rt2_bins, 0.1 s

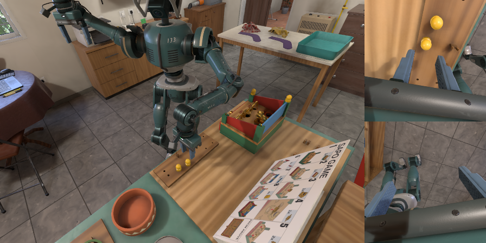R 328 -318 444, 0 0 -100, 0 -100 0, 110. L 575 267 104, -1 1 -100, -49 -87 0, 38. Base. Camera 1014 422 712, -69 -26 -68, -30 95 -7

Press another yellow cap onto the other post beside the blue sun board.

0 128 128 128 128 128 128 0 128 128 128 128 128 128 167 128 128 128
